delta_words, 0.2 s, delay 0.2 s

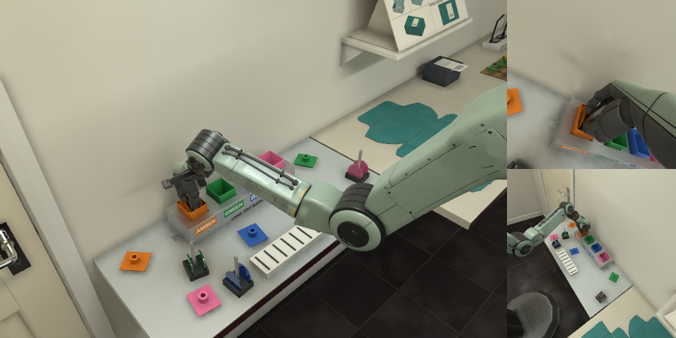R -187 740 810, 2 100 -1, -49 2 87, 14, tips 21 46 148, 33 81 151, 8 75 149, -14 52 67. Base. Camera 843, -2 62 79, 100 4 0

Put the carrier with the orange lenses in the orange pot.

R down 1 away 2 open 5t501498501i502492499m506514503r500500500 B500500500
